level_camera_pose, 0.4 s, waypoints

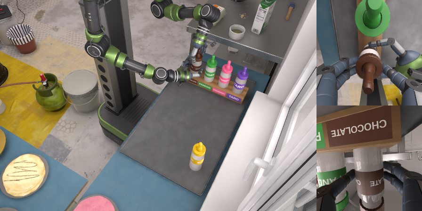R 201 1039 1065, 66 21 72, -74 0 67, 52, tips 0 -34 144, 12 35 148, -12 34 147. L 203 968 1068, 0 100 0, -58 0 -82, 43, tips 0 31 145, 12 -30 146, -12 -29 146. Base. Camera 1137, -1 79 61, 100 1 0
R550760516566521572426500567052t500500500i500500500m500500500 L551742517500600500442500418043t500500500i500500500m500500500 B500500500

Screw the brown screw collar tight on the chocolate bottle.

R550759516565521573425500566064t500493501i500506499m500506500 L551742517500600500454500411028t500485496i500513497m500512497
